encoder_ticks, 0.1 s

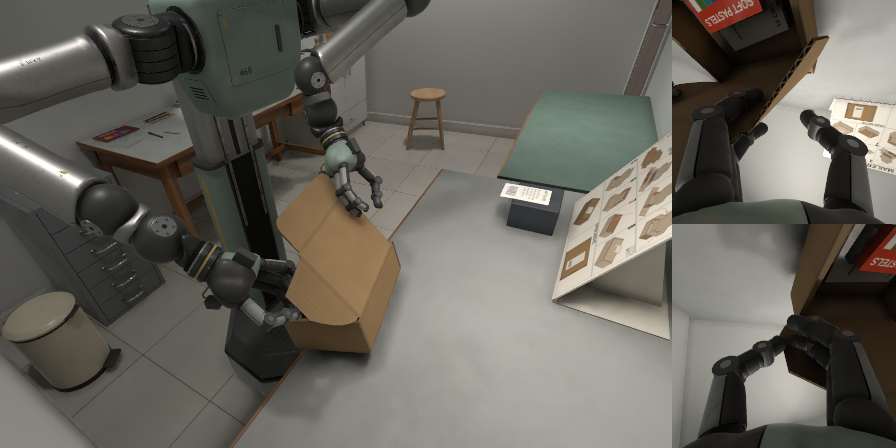R joints 73 90 -103 115 -12 -1 -17, 547 -370 941, 68 39 -62, -53 85 -4, 2, tips 0 -7 137, 23 12 143, 0 14 144, -23 37 146. L joints 100 -1 -114 118 -71 -50 112, 492 -88 971, 69 -26 -67, 20 97 -16, 41, tips 0 28 145, 23 -32 148, 0 -31 148, -23 -27 147. Torso joints 769. Base. Camera 874 -614 1388, -55 61 -58, 78 62 -9
2881,3070,880,3354,1913,2034,1853,2,0,-7,137,23,12,143,0,14,144,-23,37,146,3188,2035,748,3396,1241,1482,3328,41,0,28,145,23,-32,148,0,-31,148,-23,-27,147,769,0,0,2048

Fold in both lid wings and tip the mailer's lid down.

2882,3075,880,3360,1913,2032,1856,0,0,0,136,23,6,142,0,6,143,-23,28,145,3187,1998,735,3385,1193,1472,3368,42,0,30,145,23,-34,148,0,-29,148,-23,-27,147,770,1,0,2048
